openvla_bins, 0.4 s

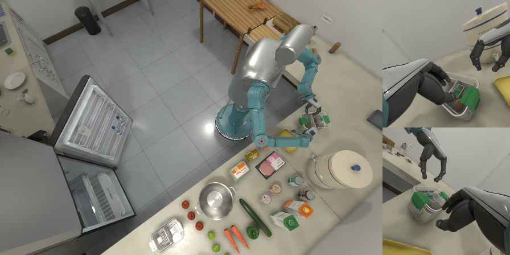R 886 29 1254, 32 3 95, 79 -56 -25, 30, tips 15 24 125, 21 69 126, 4 69 125. L 919 -110 1267, 14 67 73, -85 -30 44, 30, tips 15 -25 124, 22 -69 126, 4 -69 125. Base. Camera 1974, -6 -36 -93

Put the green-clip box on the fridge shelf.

184 128 129 161 136 174 79 128 128 128 128 128 128 128 128 128 139 111 145 114 117 73 79 128 128 128 128 128 128 128 128 128 128 128 128
